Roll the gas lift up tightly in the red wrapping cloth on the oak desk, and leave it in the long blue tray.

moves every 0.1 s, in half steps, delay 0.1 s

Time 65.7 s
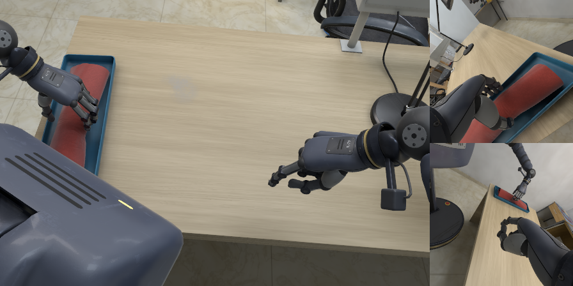C553 R551657344500600500407500536000t533578594i529610621m505540564r490538558l478537555e602630267 L432688400500600501401500517069t515495624i521412625m504411625r488411621l473411609e354627352

L480414469
L481422467
L484442475
L489464483
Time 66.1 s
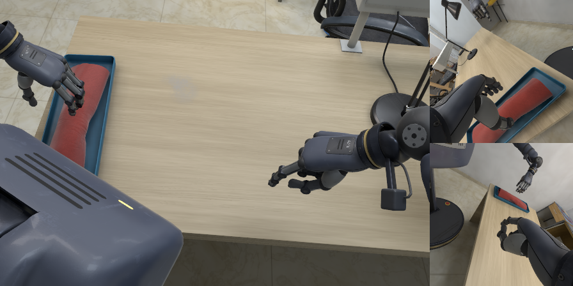C553 R551657344500600500407500536000t533578594i529610621m505540564r490538558l478537555e602630267 L428669394500600500401500516069t515495624i521412625m504411625r488411621l473411609e351622345

L497482492
hold
L500500500
hold
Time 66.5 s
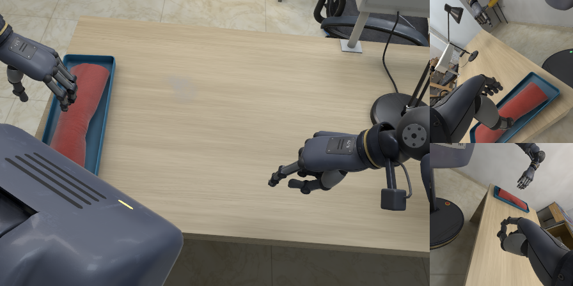C553 R551657344500600500407500536000t533578594i529610621m505540564r490538558l478537555e602630267 L427664392500600500401500516069t515495624i521412625m504411625r488411621l473411609e350621342

L499502502t500504500i500496500m500496501r500496500l499494498
L504514506t500506500i500494500m500494501r500494500l499493497
L506528511500498500500
L512546520500494500500
L516562525503492499500
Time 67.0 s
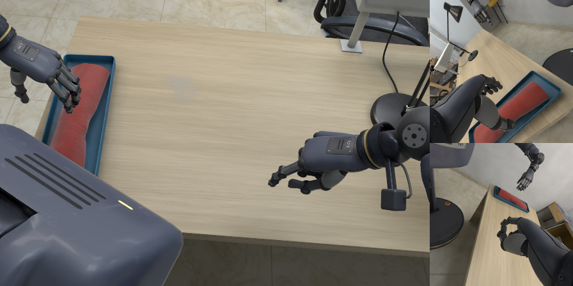C553 R551657344500600500407500536000t533578594i529610621m505540564r490538558l478537555e602630267 L428668393500600499401500516079t515500624i521406625m504406626r487406621l473407608e350621344

L518570526503492499500
L516572525500492500500
L512568520
L508562514503496499500
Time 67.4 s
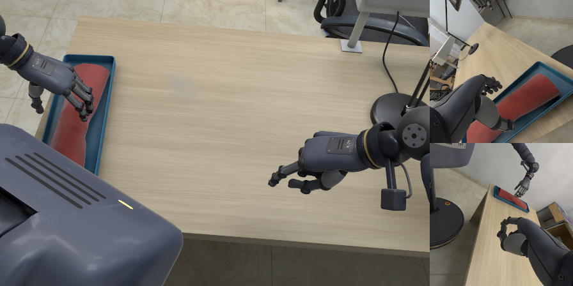C553 R551657344500600500407500536000t533578594i529610621m505540564r490538558l478537555e602630267 L431682399500600500400500510081t515501624i521406625m504405626r488405621l473408608e353625349

L504558506503498499500
L502552501
L501542498
L498534499
